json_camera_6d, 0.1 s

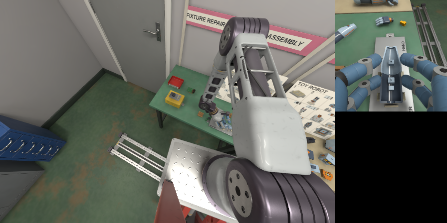R 413 91 794, 70 59 39, -46 80 -38, 26, tips 18 -21 147, 18 21 147, -18 21 146, -18 -22 147. Base. Camera 1573, 0 -44 -90
{"arm": {"position": [0.413, 0.091, 0.794], "rotation": [0.540, -0.091, -0.837, -0.462, 0.799, -0.385], "gripper": 0.026, "thumb": [0.018, -0.021, 0.147], "index": [0.018, 0.021, 0.147], "middle": [-0.018, 0.021, 0.146], "ring": [-0.018, -0.022, 0.147]}, "base": [0.000, 0.000, 0.000]}

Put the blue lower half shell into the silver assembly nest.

{"arm": {"position": [0.414, 0.093, 0.799], "rotation": [0.554, -0.082, -0.828, -0.451, 0.807, -0.382], "gripper": 0.026, "thumb": [0.018, -0.021, 0.147], "index": [0.018, 0.021, 0.147], "middle": [-0.018, 0.017, 0.145], "ring": [-0.018, -0.018, 0.146]}, "base": [0.000, 0.000, 0.000]}
